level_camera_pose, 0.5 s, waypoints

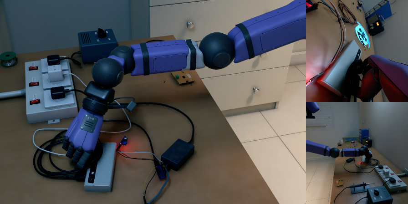R -185 760 774, -34 94 5, -14 0 -99, 1, tips 18 34 102, 18 64 103, 7 35 83, -8 31 75, -17 31 66. Base. Camera 1515, 0 60 80, 100 0 0
R454690443466594505486500401001t500500500i500500500m500500500r500500500l500500500 B500500500

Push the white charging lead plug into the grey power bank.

R454679443466594505486500401006t500496501i500501501m499502504r499500503l500501503
